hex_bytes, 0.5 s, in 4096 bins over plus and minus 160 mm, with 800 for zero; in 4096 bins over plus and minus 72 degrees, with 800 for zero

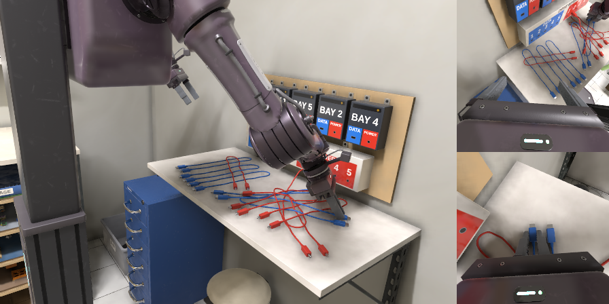R 329 438 826, 52 83 -18, -33 0 -94, 15. L -129 213 1265, 61 79 -9, -15 0 -99, 110. Base. Camera 453, 2 31 95, 100 -5 0

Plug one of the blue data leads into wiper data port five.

85379160B8378087ADFFF800800800800800800000800800800
